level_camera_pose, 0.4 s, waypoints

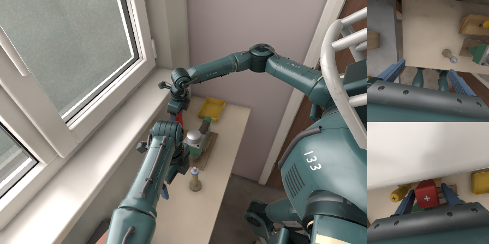R -70 623 648, -16 98 7, 38 0 93, 66. L -60 571 325, 0 100 0, 50 0 87, 110. Base. Camera 817, -5 71 70, 100 7 0
R482656412484598507538500593066 L485643331500600500550500587110 B500500500

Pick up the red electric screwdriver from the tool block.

R483659412
